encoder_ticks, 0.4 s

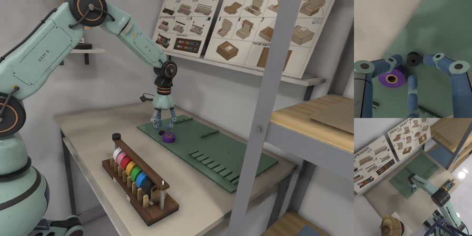R joints 2 25 93 0 51 -15, 505 -14 53, 0 0 -100, 97 23 0, 40, tips 0 -28 146, 24 14 146, -25 14 147. Torso joints 163. Base. Camera -11 -727 450, 60 71 -37, 78 -62 8
2065,2328,3105,2050,2633,1881,40,0,-28,146,24,14,146,-25,14,147,163,0,0,2048

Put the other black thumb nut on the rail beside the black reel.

2066,2332,3110,2052,2620,1880,40,0,-28,146,24,14,147,-24,14,147,163,0,0,2048
